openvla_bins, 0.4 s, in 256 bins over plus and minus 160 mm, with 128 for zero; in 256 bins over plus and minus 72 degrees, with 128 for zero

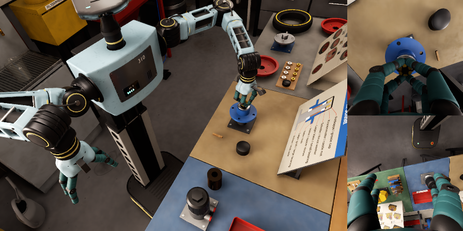R -221 165 640, 13 65 75, 66 -62 42, 112, tips 19 -66 131, 19 66 131, -19 66 131, -19 -66 131. L 319 -61 1071, 13 65 75, -80 51 -30, 0, tips 19 7 129, 19 -8 130, -19 -4 130, -19 5 130. Base. Camera 951, -13 -65 -75

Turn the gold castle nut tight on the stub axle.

128 128 128 128 128 128 255 128 128 128 128 128 128 128 128 128 128 128 128 128 129 128 140 187 196 0 128 128 128 128 128 128 128 128 128 128 128 128 128 128 128
